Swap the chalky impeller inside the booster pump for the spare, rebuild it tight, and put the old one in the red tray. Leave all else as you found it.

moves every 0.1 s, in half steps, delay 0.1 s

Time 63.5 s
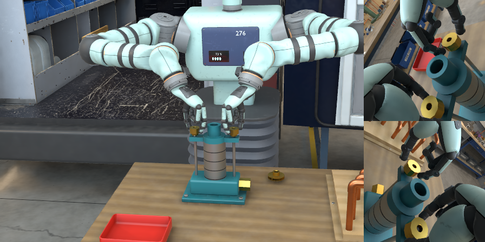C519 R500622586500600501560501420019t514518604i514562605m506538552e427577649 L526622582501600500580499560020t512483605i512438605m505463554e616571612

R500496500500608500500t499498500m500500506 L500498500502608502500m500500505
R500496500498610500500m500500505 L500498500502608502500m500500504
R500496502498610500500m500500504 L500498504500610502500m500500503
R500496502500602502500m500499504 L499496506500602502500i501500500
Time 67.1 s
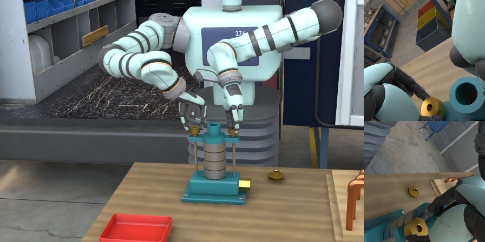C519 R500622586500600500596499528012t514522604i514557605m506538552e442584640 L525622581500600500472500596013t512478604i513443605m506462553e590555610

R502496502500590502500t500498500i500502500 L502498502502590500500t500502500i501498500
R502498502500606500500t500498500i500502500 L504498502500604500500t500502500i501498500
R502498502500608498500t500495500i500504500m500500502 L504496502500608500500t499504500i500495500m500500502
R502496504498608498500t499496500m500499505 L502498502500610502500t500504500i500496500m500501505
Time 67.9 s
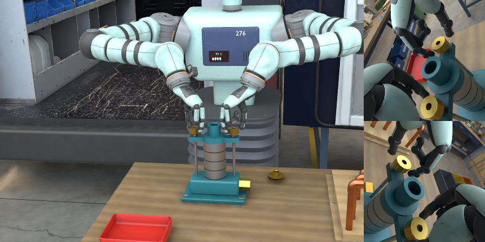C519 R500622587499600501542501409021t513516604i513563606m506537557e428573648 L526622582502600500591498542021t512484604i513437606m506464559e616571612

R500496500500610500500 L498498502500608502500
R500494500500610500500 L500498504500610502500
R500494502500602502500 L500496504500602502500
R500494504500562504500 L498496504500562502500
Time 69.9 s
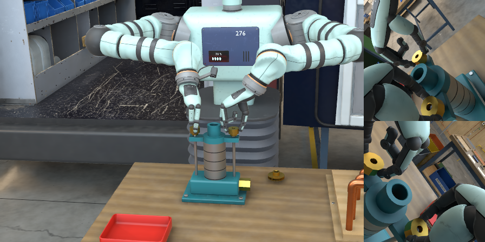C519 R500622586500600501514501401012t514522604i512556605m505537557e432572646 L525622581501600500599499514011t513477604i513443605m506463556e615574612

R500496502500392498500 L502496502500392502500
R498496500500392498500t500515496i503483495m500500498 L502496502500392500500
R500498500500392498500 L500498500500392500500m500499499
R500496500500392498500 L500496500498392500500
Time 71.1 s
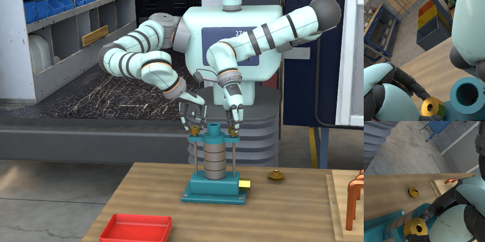C519 R500622586501600500595499530012t515523604i513557605m505538552e443584639 L525622581500600500470500596012t513478604i513444605m506462553e589554611

R502496502500518500500t501500500i499501500 L502498502500518500500t500501500i500499500
R502498502500554502500t501499500i500502500 L502498502500554500500t500501500i500499500
R500498502500590502500t501499500i500502500 L502498502502590502500t500502500i501499500e585538496
R502496502500606500500t501498500i500502500 L504498502500604502500t499502500i500498500
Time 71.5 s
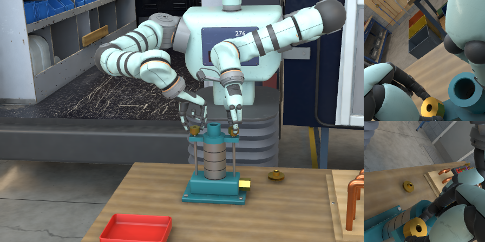C519 R500622586500600500600500509015t514521605i513559606m505538552e438584642 L525622581501600500491500600015t513480604i513442605m506462553e595556610

R502496502500608500500t500495500i500504500m500500502 L504496502500608502500t499503500i500497500
R502498504498608498500t499496500m500499505 L502496502500610502500
R502498502498608498500 L502498500500610502500t500502500
R502496502500608500500t499499500m500500505 L502498500500608502500m500501503
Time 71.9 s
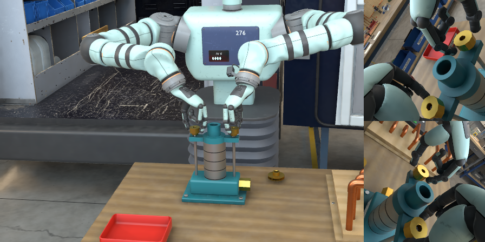C519 R500622586499600500575501434020t515517605i513562606m505538554e427577649 L526622582501600501566499575019t512483604i513439605m506462553e613565612

R502496500500608500500t499499500m500500505 L500496498500608502500i500499500m500500505
R500496500498608500500t499499500 L500496500502608502500m500500505
R500496500498610500500i500499500m500500503 L500498502502610502500t500501500m500500505
R500496500500610502500m500500502 L498496504500610502500m500501504
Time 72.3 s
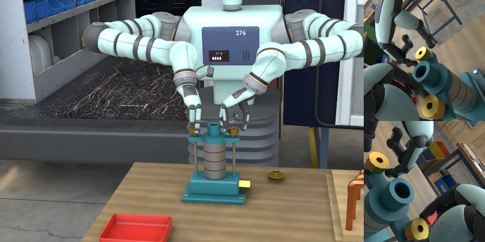C519 R500622586501600501502501400021t514516605i513563606m505537561e433568645 L526622581501600500600499502020t512483604i513438605m506463557e614574611

R500496502500602502500 L498496504500602502500
R500494504500562502500 L500496504500562502500i499499500m500500502
R500494504500522502500 L500496504498520500500
R500494504500504502500 L497496506
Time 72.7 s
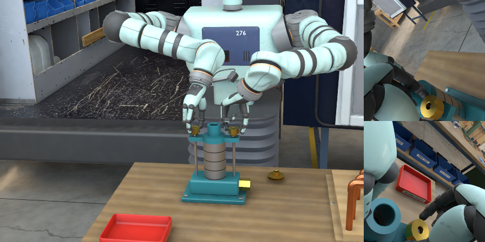C519 R500622586501600500439500421021t513516605i513563606m505537562e449560638 L526622581499600501579501438021t512484604i513438605m506463561e600580609

R500496504
L500496502500500500500
hold
Rt500506500i500494500 L500498502t500495500i500505500
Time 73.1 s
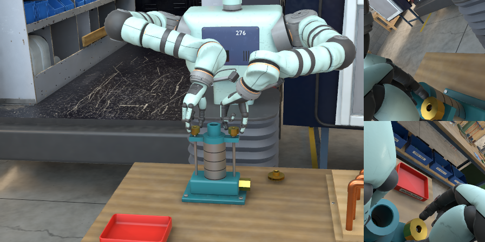C519 R500622586500600499437500422021t513516605i513563606m505537562e450559637 L526622581500600500578500437021t512484604i512437605m506463562e599580609

Rt500510500 Lt500490500i500510500
R500498504500498500500t500505500i500494500 L502498504500498498500t501496500i501504500
Rt499500500i500496500 Lt501492498i501508498m500500498
R500498502500496500500t500505498i501492498m500500499 L500498502500496500500t502488497i503513496m500500497
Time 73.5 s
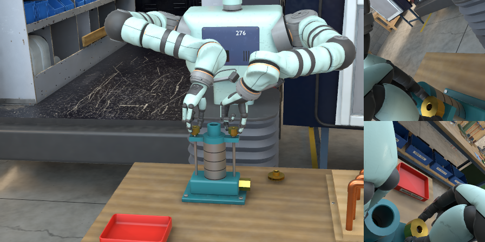C519 R500622586500600500438500422014t513521605i513558606m505537562e449559637 L526622581500600500578500438014t512478604i512441606m506463562e599580609

R500498502500490500500t500512497i501486496m500500497 L500498502500490500500t502487497i502514496
R502496502500466500500i501488496 L502496502498466500500t502486496i502515496m500500497
R502496504500428500500m500500497 L502496502498428500500t502486496
R500496504500402500500t500512497i502488497m500500497 L502496502500402500500m500500497
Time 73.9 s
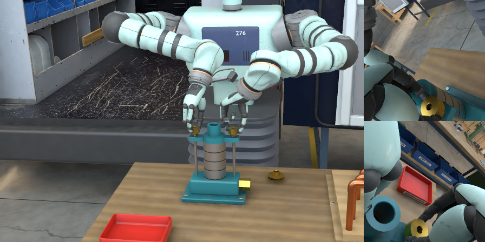C519 R500622586500600500448500414013t514521604i512556605m506537560e446561638 L525622581501600500586500448012t513477604i513442605m506463559e603580609

R500496504500394500500t500513496i503486496 L502496502500394500500
R498496504500394498500t500515496i503484495m500500497 L500496502500394502500e539438512
R498496502500392498500 L500496502500394502500i501516495m500500498
R498496502500392498500m500500497 L502496504500394500500
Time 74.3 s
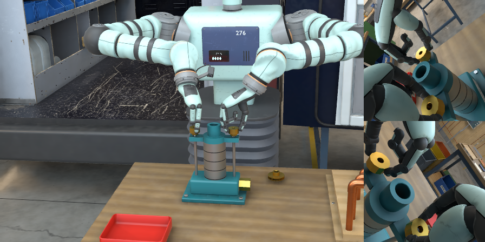C519 R500622586500600501523501403012t514523604i513557606m506537557e430571647 L526622581501600500597499523012t513477604i513443605m506463556e616571612

R498496500500394498500 L502496502500394500500
R498496500498394498500 L500496502498392502500i503515496m500499498
R500496500500394498500t498514496m500501498 L500496502498392500500
R500496500500394498500 L500496500500392500500
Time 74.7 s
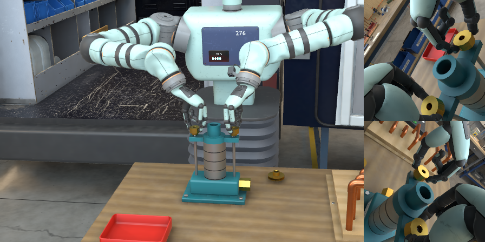C519 R500622586499600500587501450012t515522604i513557605m506537554e428579648 L526622582500600501550499587012t514477604i512443605m506463554e610560611

R500494500500392498500 L500496500500392500500
R502492500500416498500 L500492502498418498500
R502490500500460500500 L500488502498462498500
R502488502 L500490502500490498500
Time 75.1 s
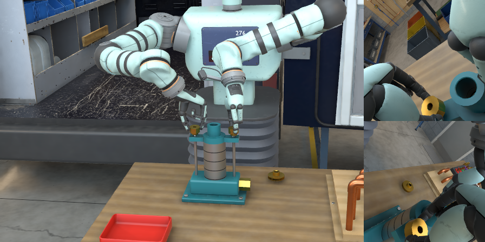C519 R500622586501600500598499522012t514522604i513557605m506538553e441583640 L525622581499600500478500598012t513478604i514443605m506462553e591552611

L502494502
hold
Rt500509498i501488497
Rt500505499i500492498 L500496502
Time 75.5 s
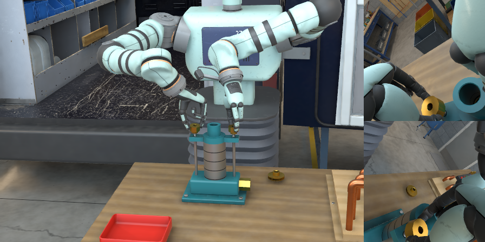C519 R500621586500600500596500526012t513522604i513557605m506538553e442582640 L526621581500600500474500597012t513478604i514443605m506462553e589551612

R502486502 L500486502
R502468502 L502468502
R488458501500502500500 L515456495500504500500
R464456500500506500500i501493498 L538456486500510500500
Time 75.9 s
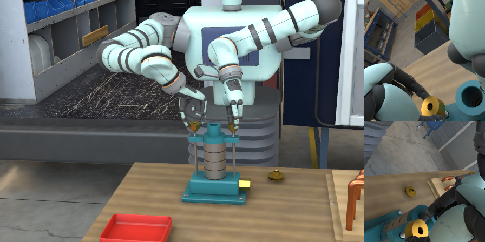C519 R500618586500600500597500526013t513521605i512557605m506538553e442580640 L525618581500600500474500597012t513478604i514443605m506462553e590549612

R446472501500514500500m500500501 L554480479500518500500
R436504502500524500500t500508498i501491498 L559520476500528500500
R436532502500530500500t501510497i502490497 L550554479500532500500
R439546504500532500500t501512497i502488497m500500499 L535574487500534500500
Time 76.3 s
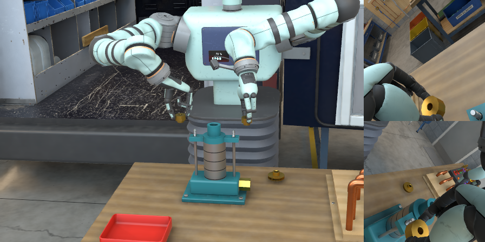C519 R489613586500600500599500515014t513521605i512556605m506538553e434578644 L536615577500600500488500599012t513478604i514443605m506462553e604550613

R443552506500532500500t501513496i502487496e456522540 L527582493500534500500
R445554507500532500500t501515496i502486496 L523582494500534500500
R449554507500534500500t501516496i502485496 L522582496500534502500
R449554507500534500500t501515496 L522582496500534502500
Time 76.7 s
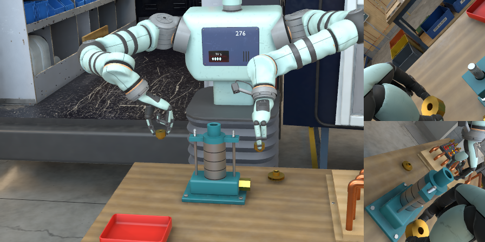C519 R475625586500600500600500490013t513522604i513556605m506538553e424584653 L542633574501600500514499599012t513478604i514443605m506462553e615565612

R449554505500532500500i502485495 L516584498500534500500
R449556505500532500500 L512586499500532500500e510552503
R451558505500532502500 L508576501500524502500e502546502
R455560506500532502500 L502560500e496544502
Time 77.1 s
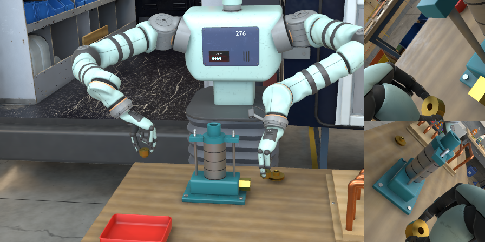C519 R462640587501600500593500462012t513522604i512556605m506538552e417591663 L546655573501600501541499591012t513478604i514443605m506462553e620580614

R463564506500530500500 L500538502e492530499
R475568506500526500500 L502514502
R485564505500518502500
R496554504498508502500
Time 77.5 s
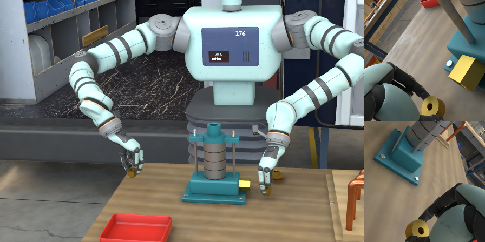C519 R455654588501600501583500445012t513522604i512556605m506538552e415596667 L546662573500600501544499590012t513478604i514443605m506462553e620583614

R502536502498502500500
hold
R502498502
hold
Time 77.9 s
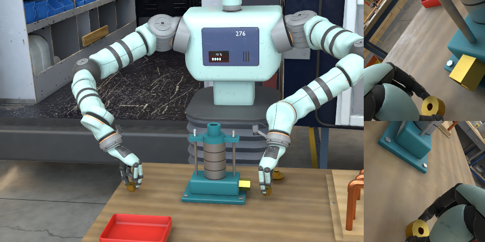C519 R455662588501600500581500442012t513522604i512556605m506538552e416600668 L546662573500600501543500590012t513478604i514443605m506462553e620583614

hold
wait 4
R504502502500500502500 L500504502
R504510502500500504500 L500512502
R504514502500500504500 L502514502
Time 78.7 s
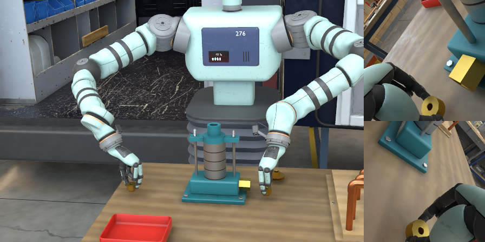C519 R455663588500600500581500442012t513522604i512556605m506538552e416601667 L546663573500600501543500590012t513478604i514443605m506462553e620584614

R502512502500500504500 L502512502
R502506502
R502500502498500502500 L502498502
R502496502
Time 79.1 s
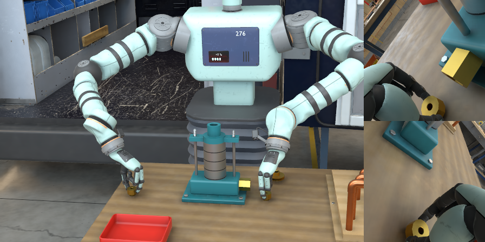C519 R455666588497600500581502442012t513522604i512556605m506538552e417602667 L546666573500600501543500590012t513478604i514443605m506462553e619586614

hold
Rt501511497i502489497 Lt502488497i501510497
R502496502500502500500t500504499i501496499 Lt500496499i500504499
Rt500499500i500501500 L502498502500502500500t500501500i500499500
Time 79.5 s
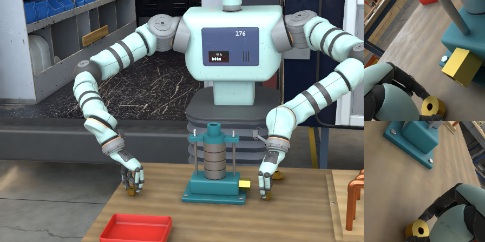C519 R455666588497600499581502442012t513522604i512556605m506538552e417602667 L546666573500600501543500590012t513478604i514443605m506462553e619586614

Rt500499500i500501500 Li500499500
Rt500498500i500502500 Lt500502500i501499500
Rt500498500i500502500 Lt500502500i501498500
R502494500t500495500i500505500m500500502 L500494502t500507500i500494500m500500501
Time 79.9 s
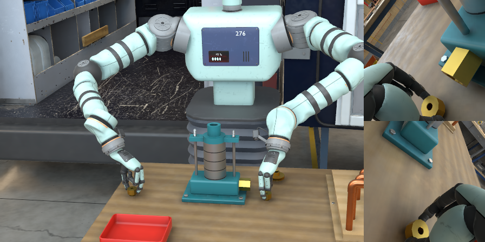C519 R455666588497600499581502441016t513519604i513558605m506538552e417602667 L546666573500600501544500590015t513479604i514441605m506462553e619586614

R502476502t500490500i500511500m500499505 L500478502t499512500i499488500m500501504
R500458502t500485500i500515500 L502458502t499513500i499488500m500502506
R500444502t500482500i500518500m500500505 L502442502m500501506
R502438502t500481500i500518500m500500505e492464495 L500438502m499500505
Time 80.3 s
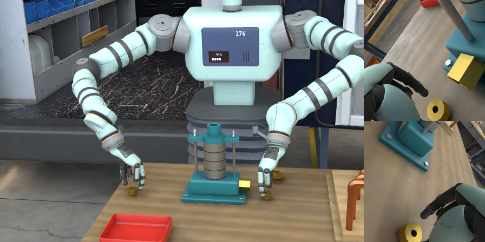C519 R455661587497600499581502441029t512511604i512568605m506537556e416599668 L546662573500600501544500590030t513489604i513431605m506463556e620583614

R502458502t500484499i500515499 L502460502500498500500m499500504
Rm500499503 L502486502
R500498502
hold
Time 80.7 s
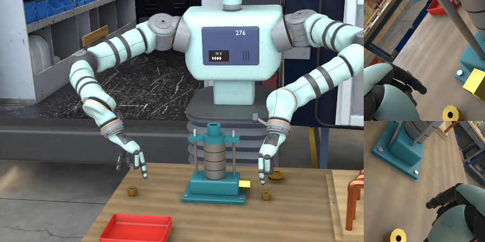C519 R455653588497600499581502441059t512490604i512588604m506537561e414594668 L546654573500600501543500590036t512494604i513427605m505464562e621578614

hold
R502496502500498500500
hold
R502496502500500500500
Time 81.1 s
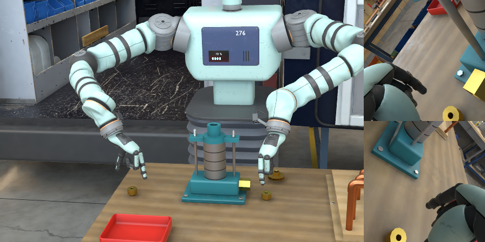C519 R455653588497600499581502442059t512489603i512587604m506536562e414594668 L546654573500600501543499590036t512494604i513427605m505464562e621578614

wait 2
Ri501502499m499500502
Ri502502499m499502513
Ri504502500m498513531
Ri504503499m498540539
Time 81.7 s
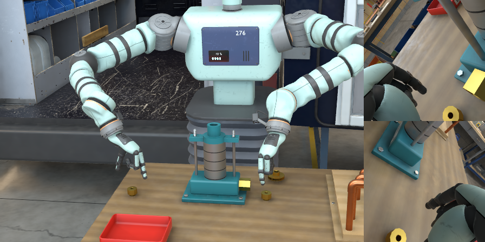C519 R455653588497600499581502442059t512489603i513586605m505536566e414594668 L546654573500600501543499590036t512494604i513427605m505464562e621578614

Rm499550529
Rm500538512
Ri501503499m500521501
Rm500509500
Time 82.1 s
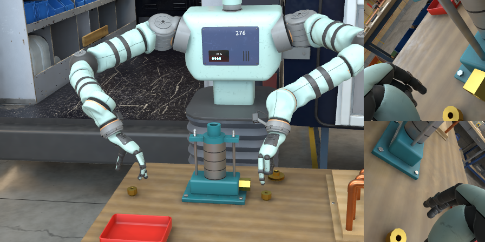C519 R455653588497600499581502442080t512489603i517586605m503581605e414594668 L546654573500600501543499590036t512494604i513427605m505464562e621578614

hold
hold
hold
R516480502500508500500t500504501i500499500m500499500 L504472500
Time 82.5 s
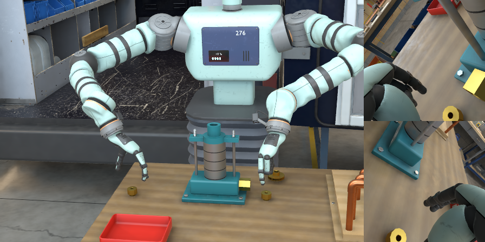C519 R455653588497600499581502442080t512489603i518588605m503590605e414594668 L546654573500600501543499590036t512494604i513427605m505464562e621578614

R530460501500516500500t500511502i500493501m500493500 L508448499498502500500
R540446500500518500500t500516501i500489500m500488500 L512440499496508500500
R546440499500522500500t500514500m500488500 L516442498494516497500e517458510
R546440499500524498500t500510500m500488500 L514454499492526495500
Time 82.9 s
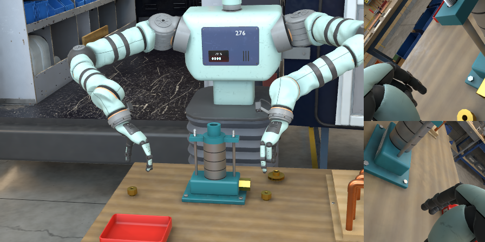C519 R462645587497600500574502432065t512502605i517577607m503582605e414589667 L548643572500600498547501588036t512494604i513427605m505464562e624572615

R546440499498522498500t500504500i500494499m500490500 L510466499490532495500
R546440501500522498500t500503500i500495500m500495500 L508472499490534495500
R546440501500524498500t500503500i500499500m500501500 L508472499490532495500
R544440498500524498500t500507500i500498500m500500499 L510472501490532497500
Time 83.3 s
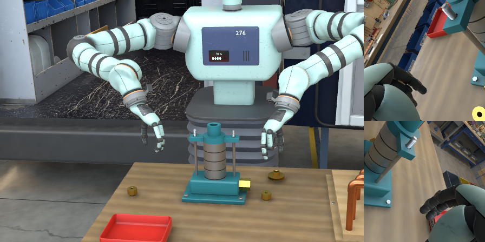C519 R472632587498600500560501420050t513508605i517571605m503571605e415581664 L550636571503600491567505574036t512494604i513427605m505464562e628566618

R544440498500522500500t500501500m500498500 L510470501490534497500
R548440499500522500500t500504500i500495500 L510470499488534495500
R548442499500524498500t500497500i500499500 L510472501490534495500
R552450499498524498500 L510472501490534495500
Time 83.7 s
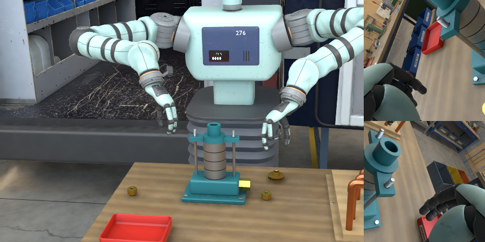C519 R482619586498600500545501411045t513512605i517569605m503570605e418574659 L552630570503598482584507554036t512494604i513427605m505464562e632561621

R560458500498522498500 L508472501488534495500
R564470498500522498500 L510472501488532495500
R569482497500524500500 L510472499490532495500
R573490495500524500500 L510470499490534495500
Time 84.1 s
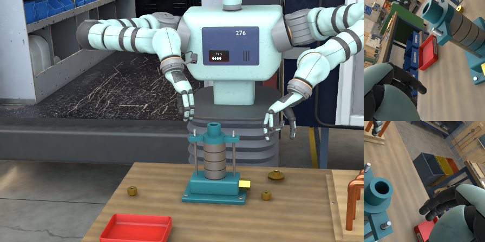C519 R496612585499600500529501404048t512509605i517570605m503570605e426567651 L554624570501596474595508530036t512494604i513427605m505464562e634557623

R571498497500522498500 L510472499488534495500
R564512498498522498500 L508472501488534495500
R550526499498522498500 L508472501488534495500
R528528503 L508470501488534495500
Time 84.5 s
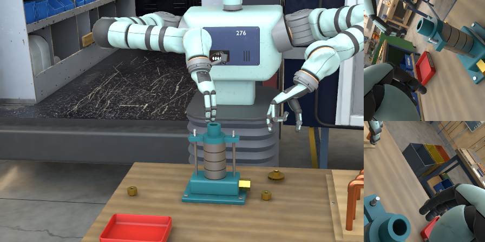C519 R511613584500600500511500401048t512509605i517570605m503570605e439565641 L556619569496594466600505504036t512494604i513427605m505464562e637559625

R508528503500504500500 L508470501490534495500e502508500
R498528504 L506470501490534495500e500508498
R496524504 L506472501490532497500e500508498
R498510504 L504482502494520497500
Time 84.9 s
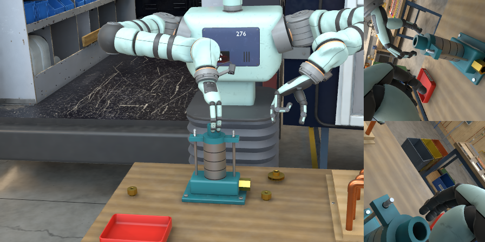C519 R513620584500600500507500400048t512509605i517570605m503570605e443568639 L558612568490591461598501478036t512494604i513427605m505464562e639561626

hold
hold
R500498502
hold
hold
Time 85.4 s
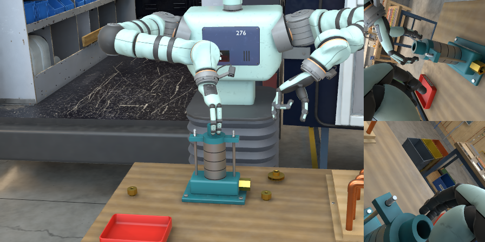C519 R513622584500600500507500400048t512509605i517570605m503570605e443569639 L559611568488591460596500472036t512494604i513427605m505464562e639561626

R496498504 L498498502
hold
hold
L498496504
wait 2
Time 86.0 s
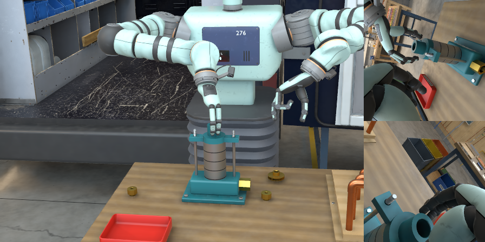C519 R513622584500600500507500400048t512509605i517570605m503570605e443569639 L559611568488591460596500472036t512494604i513427605m505464562e639561626

Rt500505500i500494500m500494500
Rt500511500i500489500m500489500
Rt500512500i500488500m500488500
Rt500502500i500499500m500499500
Rt501508498i500496499m500499499
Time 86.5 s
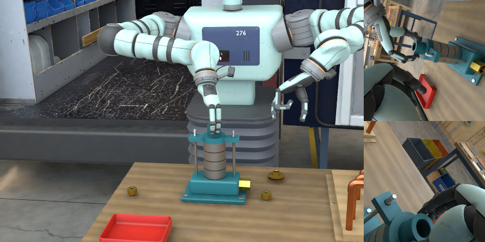C519 R513622584500600500507500400032t512517605i517561605m503561605e443569639 L559611568488591460596500472036t512494604i513427605m505464562e639561625

Rt502515496i500491497m500497498
R498494502t502520495i500488497m500494498
R498476502t501518495
R498456502t501519495i499486497m500493499
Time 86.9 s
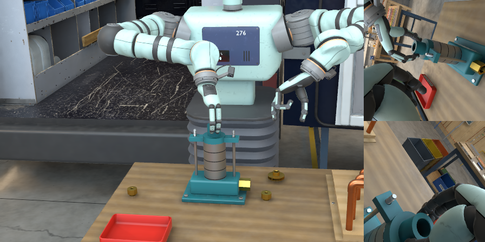C519 R513621584500600500507500400029t513519604i518561605m503560605e443569639 L559612568488591460596500472036t512494604i513427605m505464562e639561625

R500442504498502500500
R496436502m501493498
R471438489500500500500
R444450474
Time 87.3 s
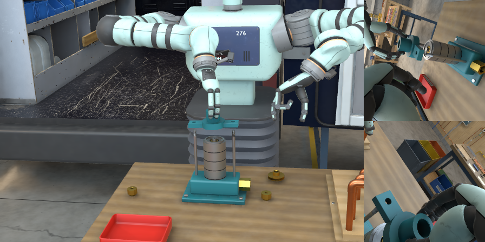C519 R512610583500600500507500400028t512519604i518560605m503560605e443563640 L559611568488591460596500472036t512494604i513427605m505464562e639561626

R425472465
R415488462
R412496459
R414500459
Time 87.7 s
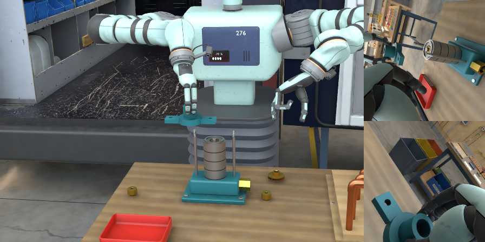C519 R492605573500600500507500400028t512519604i518560605m503560605e433563645 L558612568488591460596500472036t512494604i513427605m505464562e639561626

R423518464
R436542472
R454564481
R473580489
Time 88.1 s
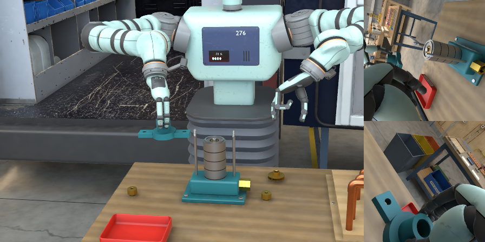C519 R479613566500600500507500400028t512519604i518560605m503560605e430568647 L558611568488591460596500472036t512494604i513427605m505464562e639561626

R482588494e500548498
R484588496e504546496
R486590497e506552499
R488588497e510552499
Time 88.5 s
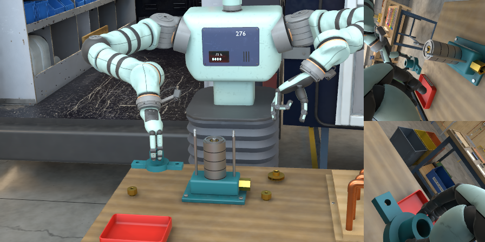C519 R475633564500600500507500400028t512519604i518560605m503560605e429579648 L558611568488591460596500472036t512494604i513427605m505464562e639561626

R492586499e514552497
R496580502e516548498
R500564502
R502544502
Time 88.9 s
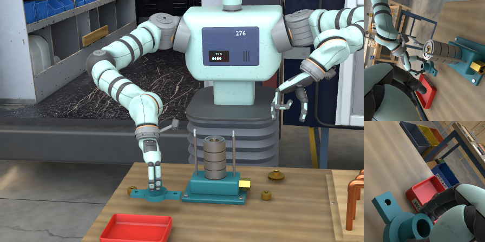C519 R473653563500600500507500400028t512519604i518560605m503560605e431590648 L558611568488591460596500472036t512494604i513427605m505464562e639561626

R500520504
hold
hold
hold
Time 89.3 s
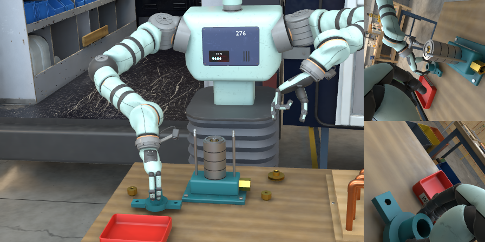C519 R473658563500600500507500400028t512519604i518560605m503560605e433594648 L558611568488591460596500472036t512494604i513427605m505464562e639561626

hold
hold
R502494502
R504492502
